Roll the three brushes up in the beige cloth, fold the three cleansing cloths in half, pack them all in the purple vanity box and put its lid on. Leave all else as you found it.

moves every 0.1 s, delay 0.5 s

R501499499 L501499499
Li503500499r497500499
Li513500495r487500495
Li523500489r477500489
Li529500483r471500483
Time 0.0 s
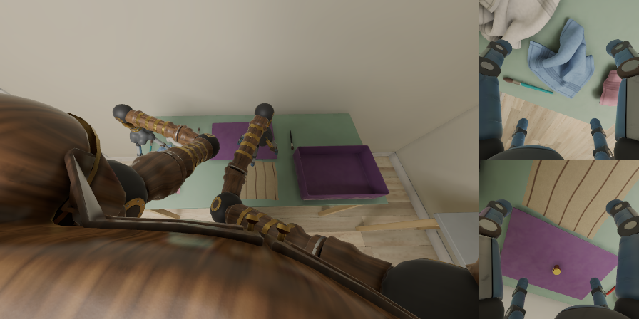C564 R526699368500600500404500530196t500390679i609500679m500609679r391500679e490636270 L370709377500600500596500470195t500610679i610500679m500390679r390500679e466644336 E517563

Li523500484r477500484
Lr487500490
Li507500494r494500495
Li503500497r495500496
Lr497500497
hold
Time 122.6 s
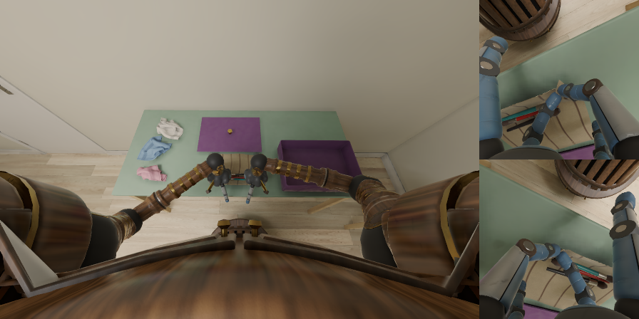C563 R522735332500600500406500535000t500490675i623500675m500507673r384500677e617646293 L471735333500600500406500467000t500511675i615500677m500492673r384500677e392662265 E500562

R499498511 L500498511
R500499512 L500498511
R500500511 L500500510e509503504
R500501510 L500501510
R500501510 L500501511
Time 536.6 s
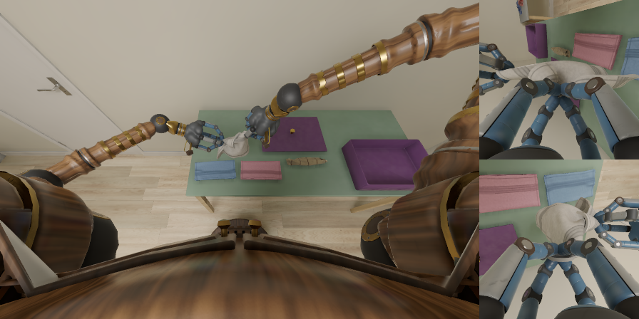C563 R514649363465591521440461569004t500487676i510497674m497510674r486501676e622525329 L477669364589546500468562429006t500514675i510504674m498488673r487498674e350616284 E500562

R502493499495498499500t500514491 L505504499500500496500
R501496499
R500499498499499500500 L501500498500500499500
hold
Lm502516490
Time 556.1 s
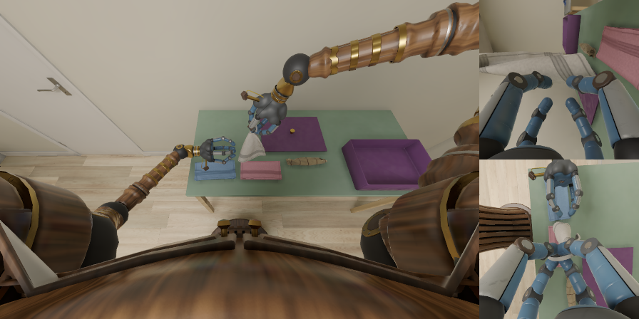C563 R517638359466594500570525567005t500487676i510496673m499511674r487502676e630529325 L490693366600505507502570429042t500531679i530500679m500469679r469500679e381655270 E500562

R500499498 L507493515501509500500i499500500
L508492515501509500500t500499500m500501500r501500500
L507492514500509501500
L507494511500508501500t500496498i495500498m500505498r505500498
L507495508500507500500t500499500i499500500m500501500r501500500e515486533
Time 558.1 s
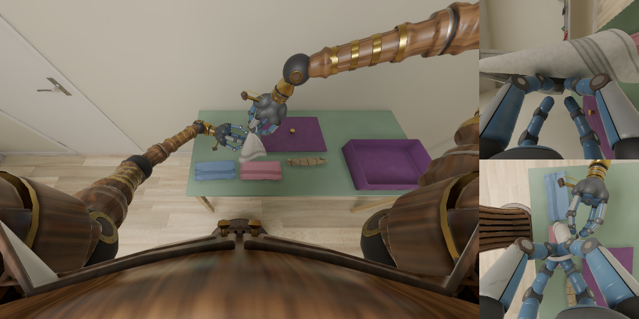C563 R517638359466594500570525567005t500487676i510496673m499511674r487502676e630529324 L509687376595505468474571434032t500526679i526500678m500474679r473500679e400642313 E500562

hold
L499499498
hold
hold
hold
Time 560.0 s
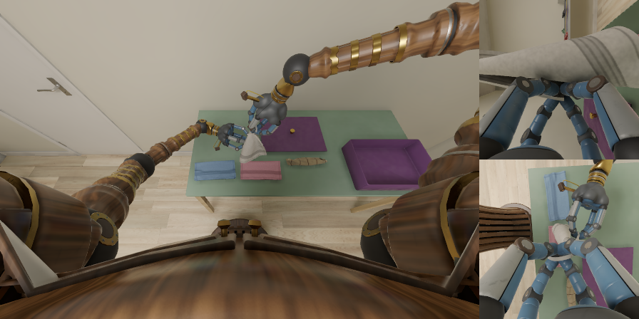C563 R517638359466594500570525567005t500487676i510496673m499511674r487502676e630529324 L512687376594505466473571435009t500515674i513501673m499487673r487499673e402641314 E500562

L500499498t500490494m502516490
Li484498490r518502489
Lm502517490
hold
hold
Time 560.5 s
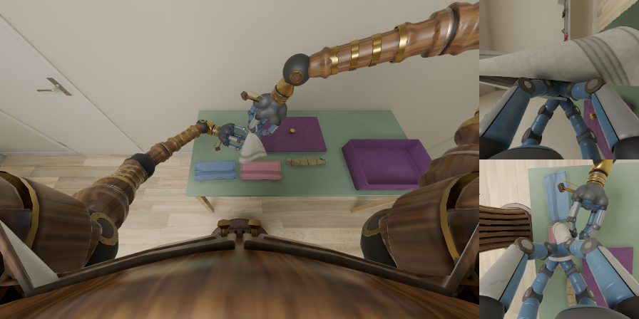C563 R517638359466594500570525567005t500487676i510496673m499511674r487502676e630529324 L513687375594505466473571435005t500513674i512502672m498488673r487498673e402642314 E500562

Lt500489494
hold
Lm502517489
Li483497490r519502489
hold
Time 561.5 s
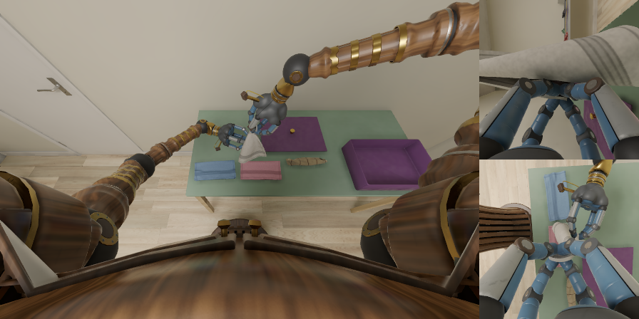C563 R517638359466594500570525567005t500487676i510496673m499511674r487502676e630529324 L513687375594505466473571435004t500513675i511502673m498489674r488498674e402642314 E500562

hold
L499499498
Li482498488m502519488r520502487
hold
hold
hold
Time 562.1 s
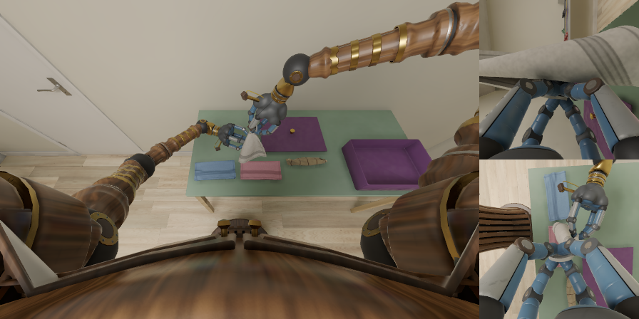C563 R517638359466594500570525567005t500487676i510496673m499511674r487502676e630529324 L513687375594505466473571435004t500513675i511502673m498489674r488498674e402642314 E500562

hold
R500500499501497500500 L498499498500499501500
R501500499502494500500 L496498498501498503500
R502500498502492500500 L494497497502498504500
R503501498502491500500 L491497496501497505500
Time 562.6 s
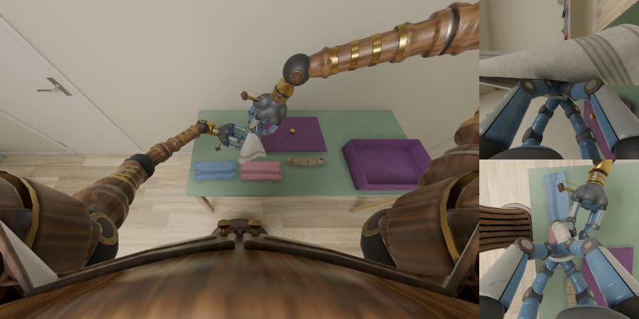C563 R517638359466594500570525567005t500487676i510496673m499511674r487502676e630529324 L513687375594505466473571435004t500513675i511503674m498489674r488498675e402642314 E500562

R504502498503490500500 L489497496501497505500
R504503499503489500500 L488496496502497506500
R505503499503489500500 L487496496502497506500
R506503499504489500500 L486496496502497506500e480491495
R507504499504488500500 L487495495502497506500
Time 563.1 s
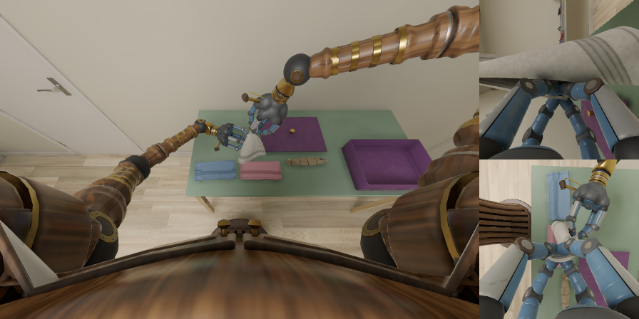C563 R518639359466594499563524574004t500487676i510496673m499511674r487502676e631530324 L511686375594510469471570435004t500513675i511503674m498489674r488498675e398642312 E500562

R507504498503488500500 L488495494502497507500
R507503498503489500500e503506499 L489495494502497507500
R507503499503489500500 L490494494501497506500
R507504499503489500500 L491494494501498507500
R507504499503489500500 L492494494501500508500
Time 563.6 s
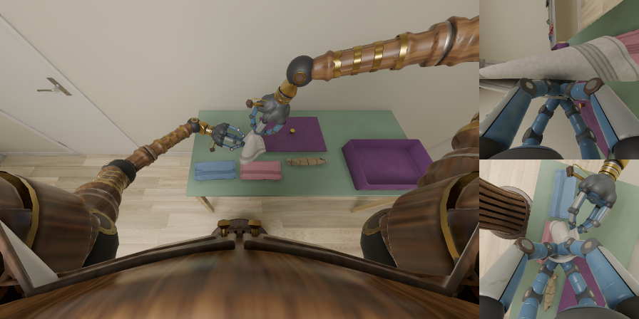C563 R521641359466594498546519587005t500487676i510496674m499511674r487502676e634535323 L504685374595522476468569435004t500513675i511503674m498489674r488498675e386639306 E500562

R508504499503489500500 L493492494500500509500
R509504499503489500500 L493491493500500509500e486476510
R510505498503489500500 L493491493501500509500e486474511
R510505498503489500500 L493490492500500509500e487474511
R510505498503489500500 L493490492500500509500e489474512
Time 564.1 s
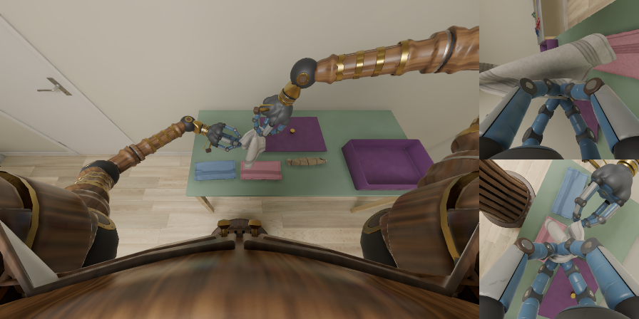C563 R525643359466594496526514596004t500487676i510496674m499511674r487502676e637539321 L499683371592534481462566435004t500513675i511503673m498489674r488498675e375634302 E500562

R510505498503489500500 L493489493501500509500t500487492
R510506498503489500500 L494489492500500509500
R510506499503489500500e502506499 L495489492500500509500
R509505499503489500500 L496489493500500510500
R509505499503489500500 L496489493500500510500
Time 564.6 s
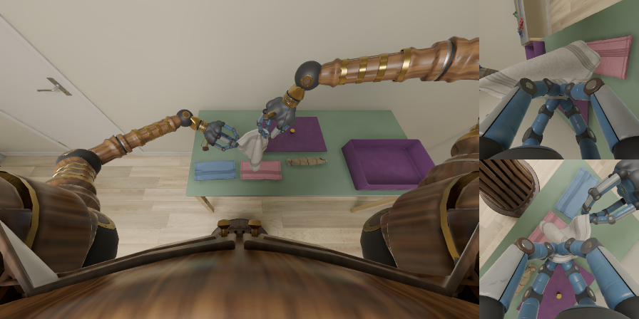C563 R530646359467594494505508600004t500487676i510496674m499511674r487502676e641543319 L495679368585550482452559435004t500513675i511503673m498489674r488498675e366621306 E500562

R508505499503489500500 L497489494501501509500
R506505499503489499500 L499489494501500509500e502468518
R505505499503490499500 L499489494500499510500e505465520
R505505499502490500500 L499489494499499510500e508467520
R505505499502489500500 L500489495500499510500e509466519
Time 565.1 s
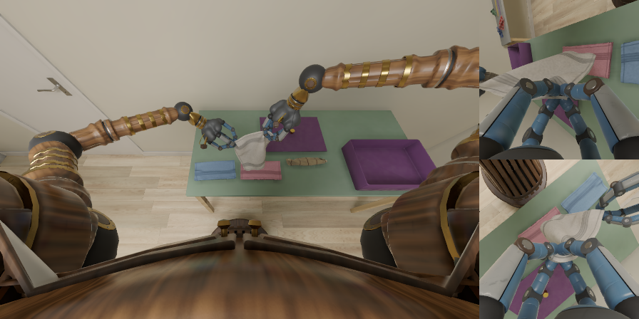C563 R535650358468594492484503599004t500487676i510496674m499511674r487502676e643547317 L492674364575564483442549435004t500513675i511503673m498489674r488498675e361604312 E500562

R505505499502489500500 L502488494500499511500
R505505499502489500500 L501487495500498511500
R504506498503489500500 L501488494500498511500
R504506498503489500500 L502488494500499511500
R504505498502490500500e499504502 L502488495500499511500
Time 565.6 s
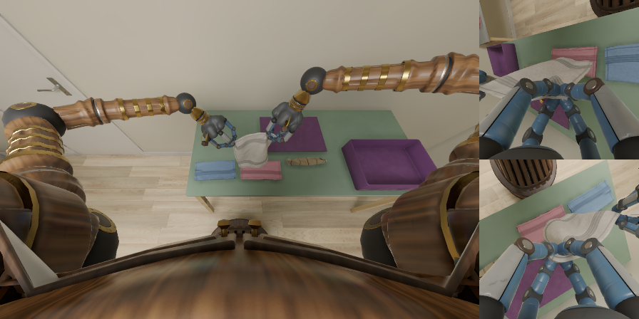C563 R539653358470595490464498593004t500487676i510496674m499511674r487502676e645550316 L490669362562577483435538434004t500513675i511503673m498489674r488498675e361585321 E500562

R503505499502490500500e497503504 L502489495499498510500
R502504500502490500500 L501490495499498510500
R502503499502491500500 L501492496500499509500
R501502499502492500500 L501493497500499508500e521480512
R500501499501493500500 L501494497500499507500e518483510
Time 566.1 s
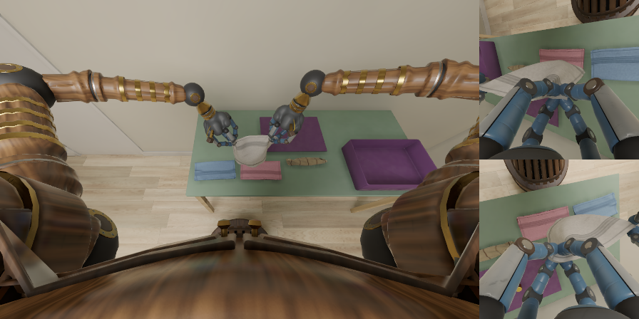C563 R541656358472595488445494583004t500487676i510496674m499511674r487502676e645554315 L491663360545588485431525432004t500513675i511503673m498489674r488498675e368566330 E500562

R500501499501494500500 L500496498500499506500
L500498498500500504500
hold
hold
L498499499
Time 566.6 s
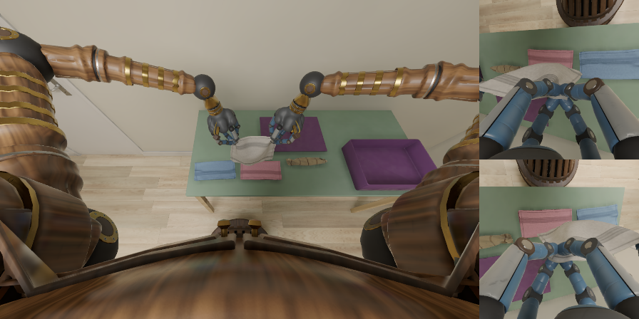C563 R543658358474595486432492573004t500487676i510496674m499511674r487502676e645555316 L491659358530594486430512430004t500513675i511503673m498489674r488498675e378552337 E500562

hold
hold
hold
R499499499
hold
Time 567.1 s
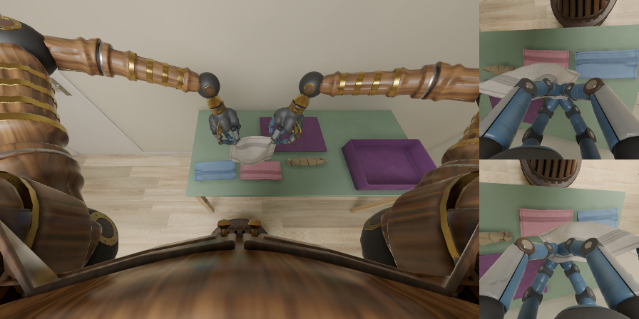C563 R543659358474596486429491570004t500487676i510496674m499511674r487502676e644556316 L491659358526596486429509430004t500513675i511503673m498489674r488498675e382548339 E500562

hold
R499499498
hold
hold
hold
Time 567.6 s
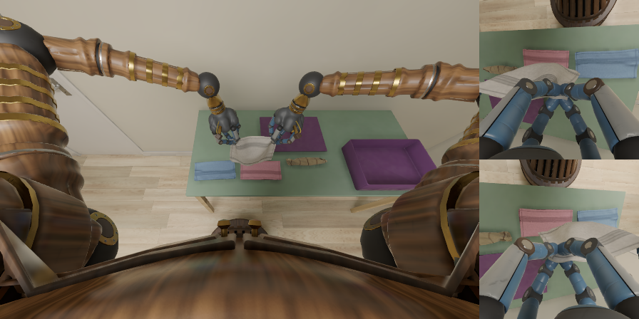C563 R543659358474596486429491570004t500487676i510496674m499511674r487502676e644556316 L491659358526596486429509430004t500513675i511503673m498489674r488498675e382548339 E500562

hold
R499499499
hold
hold
hold
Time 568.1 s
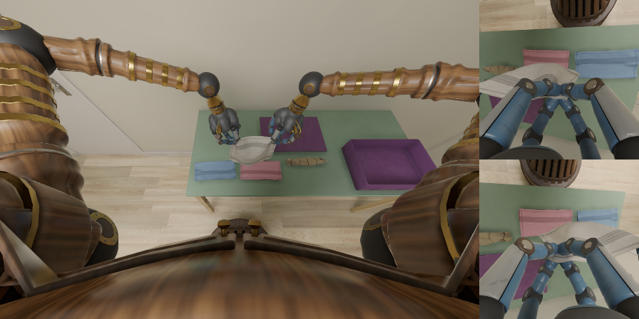C563 R543659358474596486429491570004t500487676i510496674m499511674r487502676e644556316 L491659358526596486429509430004t500513675i511503673m498489674r488498675e382548339 E500562

hold
hold
hold
hold
hold
hold
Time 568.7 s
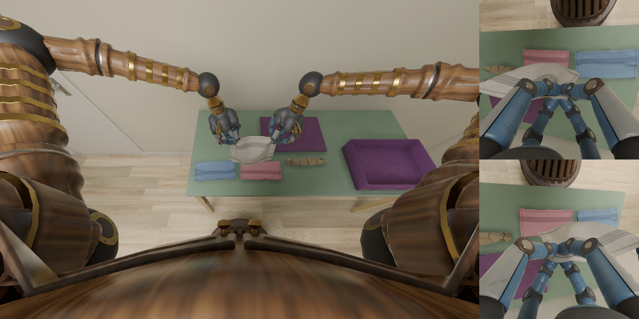C563 R543659358474596486429491570004t500487676i511496674m499511674r487502676e644556316 L491659358526596486429509430004t500513675i511503673m498489674r488498675e382548339 E500562

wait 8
R498499500 L498500500
R497500503501500500500 L496500502
R494500506 L494500505501499500500
R492500508 L492500508
R491500510501500500500 L489500511501500500500
R489500513e488500513 L487501513
R488501514501500500500e487501514 L486501514501500500500
R488501515 L486501515
R488501514501500500500 L486501514501500500500
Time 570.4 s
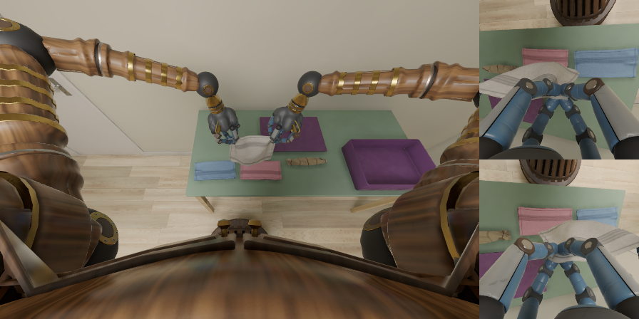C563 R541659360474596486429491570004t500487676i511496674m499511674r487502676e643556318 L490659359526596487430509430004t500513675i510503673m498489674r488498675e381549339 E500562

R488501514502501500500 L486501514501499500500
R489501513 L487501513501499500500
R490501511 L489502511e500503500
R491502510502500500500 L490503510501500500500
R492504510 L490503510502500500500
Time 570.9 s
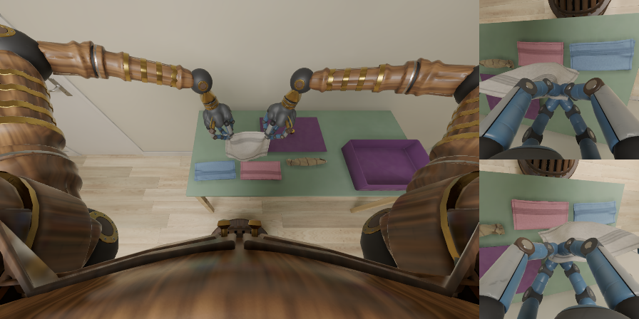C563 R536661368474596487429490570004t500487676i511496674m499511674r487502676e638558324 L483661367526596488430510430004t500513675i510503673m498489674r488498675e377551337 E500562

R492505511e488504510 L490505511
R491506511 L489507511
R491507511 L489508511501500500500
R491509510501500500500 L489508511
R492509510502501500500 L490508510501499500500
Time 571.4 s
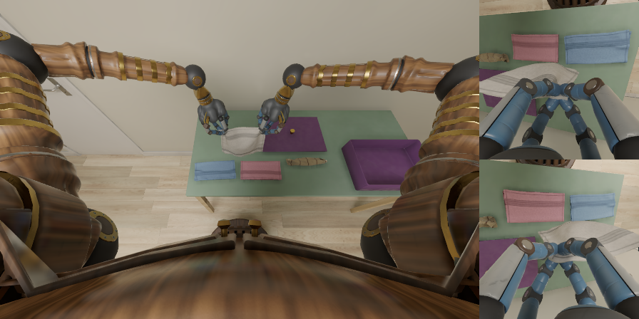C563 R530661375474596489430489570004t500487676i511496674m499511674r487502676e632560329 L477661374526596489430511429004t500513675i510503673m498489674r488498675e375552335 E500562

R492508509 L490508509
R493507508 L491508508502500501500
R493507507501500500500 L492508508
R494507507 L494507506
R496506505502500500500 L495505505
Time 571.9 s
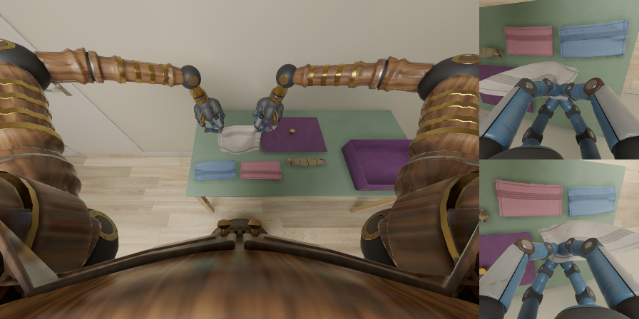C563 R526666382474596490430488570004t500487676i511496674m499511674r487502676e626564333 L471666381526596490430512430004t500513675i510503673m498489674r488498675e373556334 E500562

R497503503 L496503503501499500500e503502502
R498501501e494501504 L498502501
R499500500
L500498500
hold
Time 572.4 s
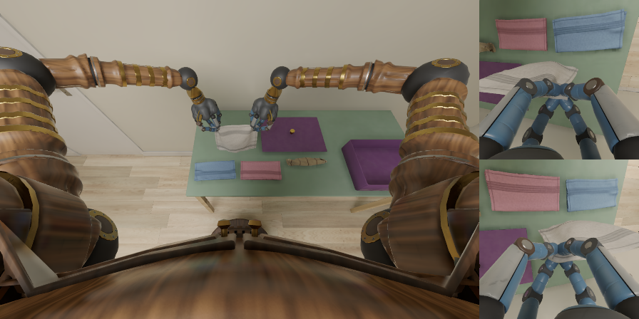C563 R522670387474596491430487570004t500487676i511496674m499511674r487502676e622568337 L466671386526596492430513429004t500513675i510503673m498489674r488498675e372560334 E500562

L500499499
hold
hold
R501499498
hold
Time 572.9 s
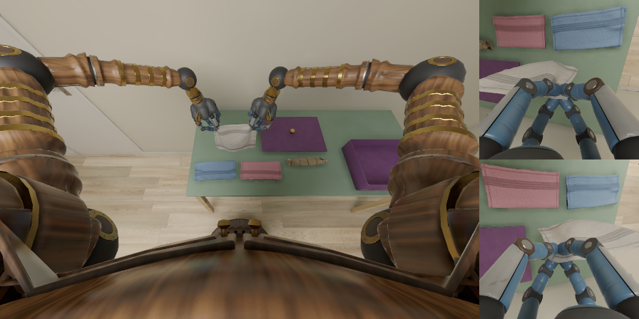C563 R521671388474596493430486570004t500487676i511496674m499511674r487502676e620567338 L465671388526596493431513429004t500513675i510503673m498489674r488498675e373558334 E500562

R501499499
hold
hold
hold
hold
